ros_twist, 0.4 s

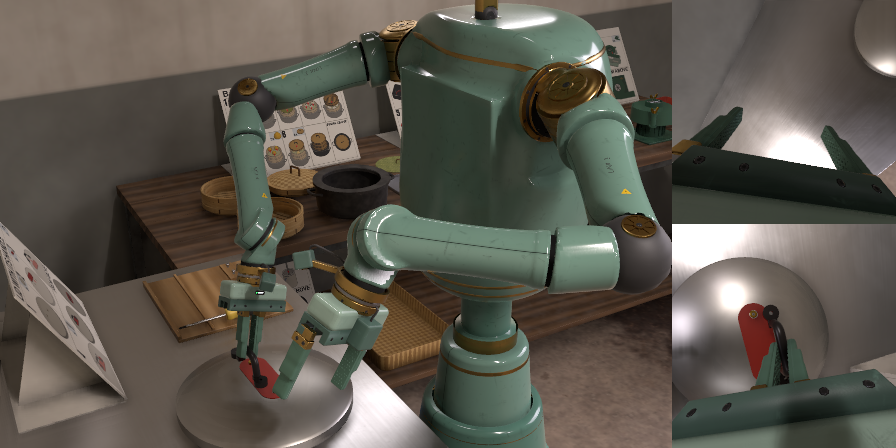R 473 -63 113, 30 28 -91, 94 5 33, 11. L 521 326 299, 47 -8 -88, -84 -37 -41, 110. Base. Camera 874 1126 913, -40 -82 -41, -89 46 -3

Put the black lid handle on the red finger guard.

right_twist: {linear: {x: -0.054, y: 0.012, z: -0.035}, angular: {x: 0.00, y: 0.00, z: 0.00}}
right_gripper: {position: 0.000}
left_twist: {linear: {x: 0.000, y: 0.000, z: 0.000}, angular: {x: 0.00, y: 0.00, z: 0.00}}
left_gripper: {position: 0.110}
cmd_vel: {linear: {x: 0.000, y: 0.000}, angular: {z: 0.000}}
